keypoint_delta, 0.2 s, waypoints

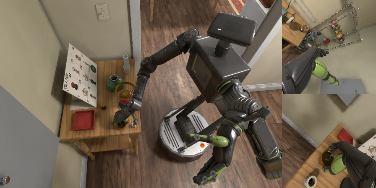R -148 1160 514, 0 100 0, -97 0 -25, 52, tips 15 15 124, 25 81 125, 6 82 125, -10 40 59, -21 40 54. L 138 517 129, -98 -3 -20, -18 -38 91, 96, tips 15 12 123, 21 -106 124, 4 -106 125, -13 -107 122, -28 -104 102. Base. Camera 1195, -1 84 55, 100 2 0

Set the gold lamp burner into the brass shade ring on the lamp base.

R500491499486500497515501504t503522496i498485498m500493499r500501498l500501499 L500500500 B500500500
